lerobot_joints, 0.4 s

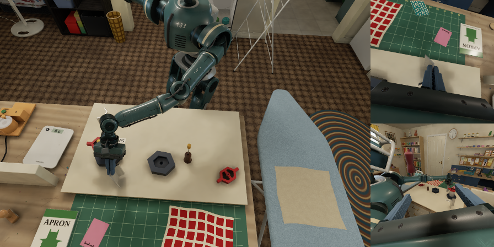R joints -4 77 55 119 -26 69 -43, 289 -261 515, 27 96 -12, 94 -24 24, 110. L joints 80 18 -67 34 -144 72 61, 735 345 150, 44 41 -80, 69 -72 0, 3. Torso joints 464. Base. Camera 716 764 980, -37 -40 -84, -76 65 2
{"right_j1.pos": -3.9, "right_j2.pos": 77.3, "right_j3.pos": 54.6, "right_j4.pos": 118.9, "right_j5.pos": -25.6, "right_j6.pos": 68.8, "right_j7.pos": -43.1, "right_grip.pos": 100, "left_j1.pos": 79.5, "left_j2.pos": 18.3, "left_j3.pos": -67.1, "left_j4.pos": 33.8, "left_j5.pos": -143.6, "left_j6.pos": 72.4, "left_j7.pos": 61.2, "left_grip.pos": 3, "t1.pos": 464.0, "forward.pos": 0.0, "left.pos": 0.0, "turn_left.pos": 0.0}

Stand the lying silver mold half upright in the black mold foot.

{"right_j1.pos": -3.9, "right_j2.pos": 77.3, "right_j3.pos": 54.6, "right_j4.pos": 118.9, "right_j5.pos": -25.7, "right_j6.pos": 68.8, "right_j7.pos": -43.1, "right_grip.pos": 100, "left_j1.pos": 78.8, "left_j2.pos": 30.6, "left_j3.pos": -65.3, "left_j4.pos": 55.2, "left_j5.pos": -138.6, "left_j6.pos": 77.6, "left_j7.pos": 54.2, "left_grip.pos": 0, "t1.pos": 464.1, "forward.pos": -0.2, "left.pos": 0.0, "turn_left.pos": 0.0}
